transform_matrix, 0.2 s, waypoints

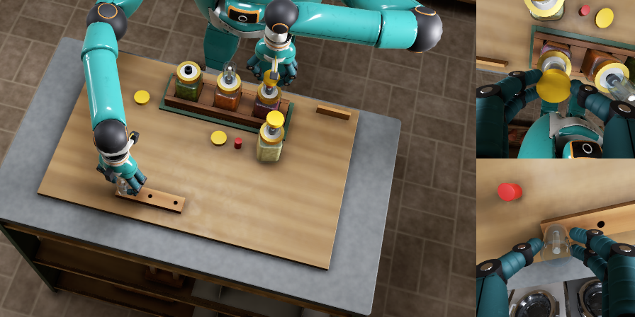R 684 -160 71, 1 0 -100, 16 99 1, 32, tips 0 -25 145, 12 24 147, -12 24 147. L 378 122 210, -2 1 -100, 13 -99 -1, 30, tips 0 23 145, 12 -23 146, -12 -25 146. Base. Camera 1229 186 1479, -44 -6 -90, -25 97 6
right matrix: -0.986 0.163 0.011 0.684 0.164 0.987 0.005 -0.160 -0.010 0.006 -1.000 0.071; gripper: 0.032; thumb: 0.000 -0.025 0.145; index: 0.012 0.024 0.147; middle: -0.012 0.024 0.147
left matrix: 0.992 0.128 -0.018 0.378 0.128 -0.992 0.007 0.122 -0.017 -0.009 -1.000 0.210; gripper: 0.030; thumb: 0.000 0.023 0.145; index: 0.012 -0.023 0.146; middle: -0.012 -0.025 0.146
base: 0.000 0.000 0.000

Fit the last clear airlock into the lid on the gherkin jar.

right matrix: -0.986 0.164 0.010 0.685 0.164 0.987 0.004 -0.160 -0.009 0.006 -1.000 0.071; gripper: 0.023; thumb: 0.000 -0.021 0.145; index: 0.012 0.019 0.147; middle: -0.012 0.018 0.147
left matrix: 0.992 0.127 -0.024 0.378 0.127 -0.992 0.009 0.123 -0.023 -0.012 -1.000 0.201; gripper: 0.015; thumb: 0.000 -0.002 0.134; index: 0.012 -0.003 0.140; middle: -0.012 -0.002 0.139
